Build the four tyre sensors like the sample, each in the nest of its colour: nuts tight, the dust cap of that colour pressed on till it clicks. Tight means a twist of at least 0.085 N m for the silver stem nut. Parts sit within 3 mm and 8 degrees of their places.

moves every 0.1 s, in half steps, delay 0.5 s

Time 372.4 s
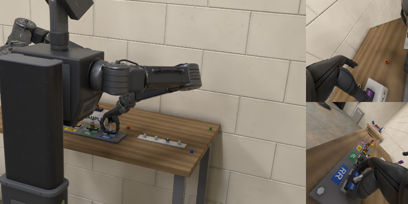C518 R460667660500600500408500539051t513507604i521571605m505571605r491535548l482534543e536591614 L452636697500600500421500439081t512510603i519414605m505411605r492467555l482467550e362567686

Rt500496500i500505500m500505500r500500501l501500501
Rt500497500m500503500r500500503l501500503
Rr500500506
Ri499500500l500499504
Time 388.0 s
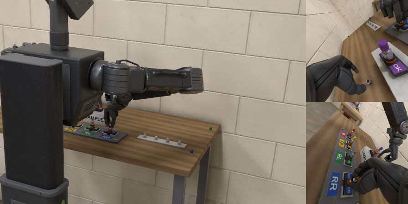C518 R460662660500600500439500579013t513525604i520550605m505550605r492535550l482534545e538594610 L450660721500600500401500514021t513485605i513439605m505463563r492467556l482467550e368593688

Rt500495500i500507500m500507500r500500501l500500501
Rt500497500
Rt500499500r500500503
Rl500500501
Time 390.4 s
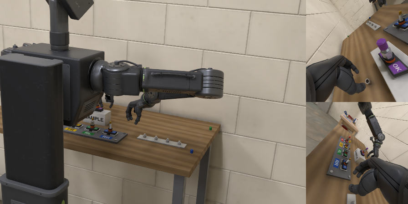C518 R488650646487598514433481572027t513520604i520559606m505559605r492534555l482533550e549585565 L450660721500600500401500514018t513482604i513440605m506463562r492466556l482467550e368593688

L497500497
L496514495
L495530494
L495540494
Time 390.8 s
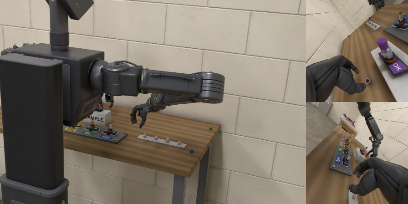C518 R490652645486598515433479572027t513520604i520559606m505559605r492534555l482533550e548586563 L450660721500600500401500514018t513482604i513440605m506463562r492466556l482467550e368593688

L496544495
L497538497
L499534498
L499522498
hold
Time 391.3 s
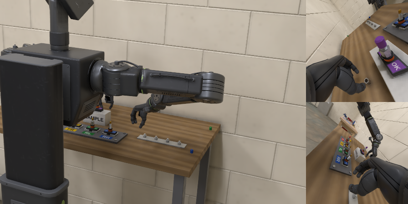C518 R491652645486598515433479572027t513520604i520559606m505559605r492534555l482533550e548586563 L450663721500600500401500514018t513482604i513440605m506463562r492466556l482467550e368595688

hold
Lt500498500i500501500
Lt500496500i500504500
hold
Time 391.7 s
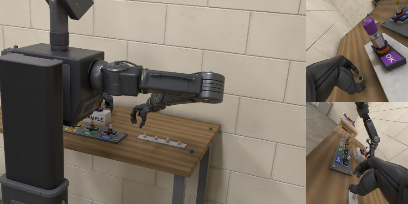C518 R491652645486598515433479572027t513520604i520559606m505559605r492534555l482533550e548586563 L449669720500600500401500514018t513482604i513440605m506463562r492466556l482467550e369599687

Lt500496500
Lt500497500i500503500
Lt500497500i500503500
Lt500497500i500503500
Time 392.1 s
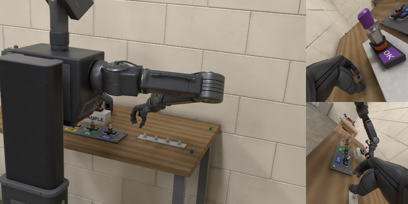C518 R490652645486598515433479572027t513520604i520559606m505559605r492534555l482533550e548586563 L449670720500600500401500514017t513481604i513440605m506463562r492466556l482467550e370600687

Lt500497500i500503500
Lt499497500i500504500
Lt499497500
Lt499496500i500504500
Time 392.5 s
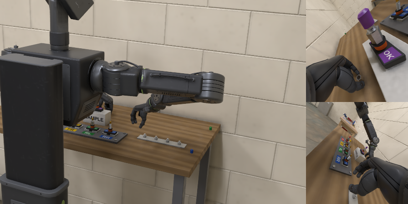C518 R491652645486598515433479572027t513520604i520559606m505559605r492534555l482533550e548586563 L449670720500600500401500514009t513476604i513445605m506463562r492466556l482467550e370600687

Lt500499500i500501500
Lt501495498i501505498m500500499r500500499l500500499
Lt502491497i502509497m500500497r500500497l501500498
L499496498t502489496i502511496
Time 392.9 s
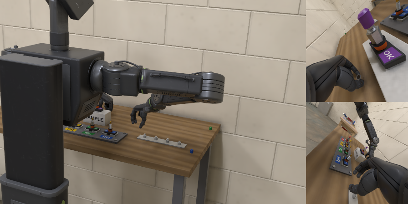C518 R490652645486598515433479572027t513520604i520559606m505559605r492534555l482533550e548586563 L449670720500600500401500514005t513473604i513448605m506463562r492466556l482467550e370600687

L499486498t501489497m500500497l501500498
L497474497m500500497r500500498l501500498
L497458497500498500500r500500498e494470505
L498444494500494500500m500500497r500500498l500500498
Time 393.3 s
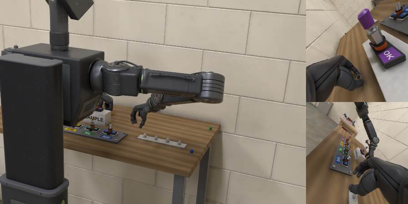C518 R491652645486598515433479572027t513520604i520559606m505559605r492534555l482533550e548586563 L449670720500600500401500514003t513472604i513449605m506463561r492466555l482467550e370600687

L499420487500486500500
L502400475500482500500m500500498r500500498l500500498
Re501500504 L506386458500478500500m500500498r500500498e469410501
L509386440499476498500e469402495
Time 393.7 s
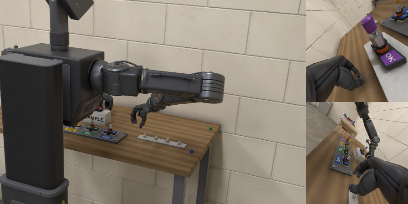C518 R490652645486598515433479572027t513520604i520559606m505559605r492534555l482533550e548586563 L449667720500600500401500514002t513471604i514450605m506463557r492466552l483467547e369597687

L513394420499474498500m500499498r500499498l500499499
L514406403499474498500
L517424388497474500500
L519440378497476500500
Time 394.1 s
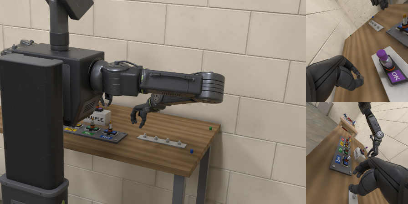C518 R490652645486598515433479572027t513520604i520559606m505559605r492534555l482533550e548586563 L450652717500600501400500505002t513471604i514450605m506463555r492466550l482467545e364586688

L519460370498476501500r500499499l500499499
L521478365498476501500
L520500364498474501500
L521520368499474498500
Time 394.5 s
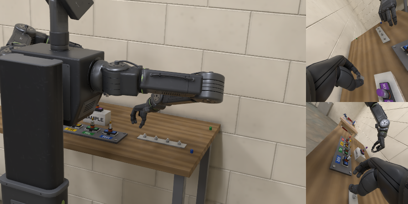C518 R490652645486598515433479572027t513520604i520559606m505559605r492534555l482533550e548586563 L453636703500600501401500489003t513471604i514450605m506462553r492465548l482466544e360569686

L519544378499474498500
L518564392497474497500e577556518
L513574420497478497500e570568516
L509576447497482497500e559570513
